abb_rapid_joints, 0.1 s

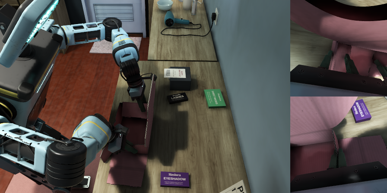R joints 127 26 -128 123 -145 70 -63, 502 -116 30, 64 1 -76, 2 -100 0, 2. L joints 110 36 -91 108 -109 71 -109, 527 100 70, 26 -20 -94, -8 -98 18, 40. Torso joints 397. Base. Camera 616 -687 914, -7 71 -70, 100 7 -3
T_ROB_R: MoveAbsJ [126.7,25.7,-127.6,123.0,-145.1,69.8,-63.2], vmax, fine, tool0;
T_ROB_R: g_MoveTo 2.3;
T_ROB_L: MoveAbsJ [109.5,35.9,-90.8,107.7,-109.4,71.2,-108.7], vmax, fine, tool0;
T_ROB_L: g_MoveTo 39.5;
Set_torso [397.4];
Set_base [0.0,0.0,0.0];

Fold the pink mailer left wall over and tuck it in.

T_ROB_R: MoveAbsJ [126.6,25.7,-127.7,122.8,-145.6,69.5,-63.4], vmax, fine, tool0;
T_ROB_R: g_MoveTo 0.0;
T_ROB_L: MoveAbsJ [110.9,31.6,-95.3,105.3,-112.2,75.5,-107.0], vmax, fine, tool0;
T_ROB_L: g_MoveTo 32.4;
